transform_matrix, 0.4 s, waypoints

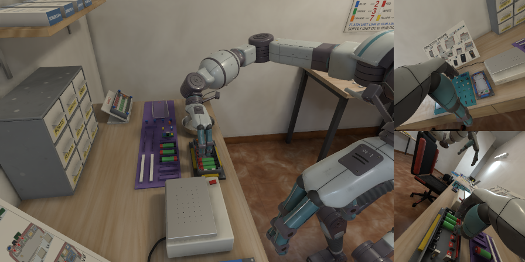R 685 -291 69, 8 33 -94, 18 92 34, 21, tips 21 38 153, 34 79 154, 9 79 154. L 664 188 272, 0 0 -100, -100 0 0, 119, tips 22 14 152, 30 -130 154, 6 -130 154. Base. Camera 925 360 621, -26 -79 -56, -95 31 0
right matrix: -0.980 0.183 0.083 0.685 0.200 0.923 0.329 -0.291 -0.016 0.339 -0.941 0.069; gripper: 0.021; thumb: 0.021 0.038 0.153; index: 0.034 0.079 0.154; middle: 0.009 0.079 0.154
left matrix: 0.000 -1.000 0.000 0.664 -1.000 0.000 0.000 0.188 0.000 0.000 -1.000 0.272; gripper: 0.119; thumb: 0.022 0.014 0.152; index: 0.030 -0.130 0.154; middle: 0.006 -0.130 0.154
base: 0.000 0.000 0.000

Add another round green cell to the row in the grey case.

right matrix: -0.983 0.183 0.005 0.806 0.183 0.983 -0.001 -0.334 -0.005 0.000 -1.000 0.074; thumb: 0.022 0.038 0.153; index: 0.034 0.079 0.155; middle: 0.009 0.078 0.154
left matrix: 0.000 -1.000 -0.001 0.665 -1.000 0.000 0.000 0.189 0.000 0.001 -1.000 0.271
